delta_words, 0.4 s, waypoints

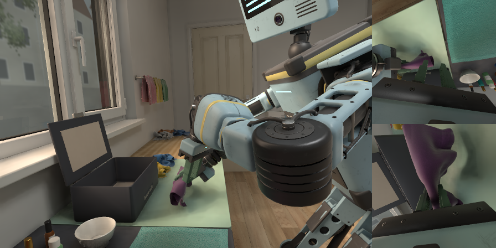R -38 320 789, -78 61 10, 61 79 -8, 21. L 0 243 633, -27 94 20, -60 0 -80, 30. Base. Camera 389, -1 14 99, 100 5 0

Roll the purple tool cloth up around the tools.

R right 1 down 1 close 1
